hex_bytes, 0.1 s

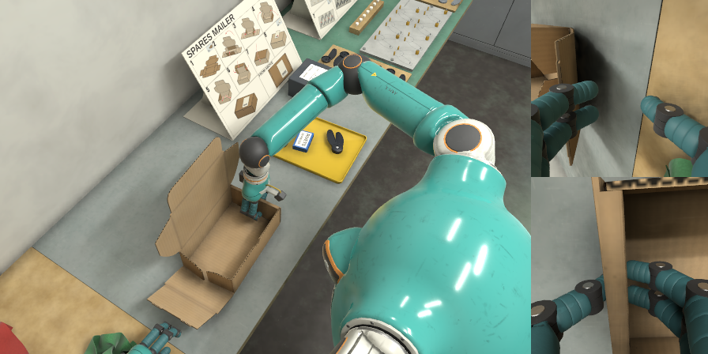R -28 1060 711, 1 100 2, -51 2 -86, 3, tips 0 -9 143, 12 11 143, -12 11 143. L -217 1040 350, 39 64 67, -32 77 -55, 35, tips 0 27 146, 12 -26 147, -12 -25 147. Base. Camera 1881, 0 79 61, 100 1 0

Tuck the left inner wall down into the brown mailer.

800800800800800800FFF8008008008008008008008008007CA7668428707FC810AC7800800800800800800800800800800800800
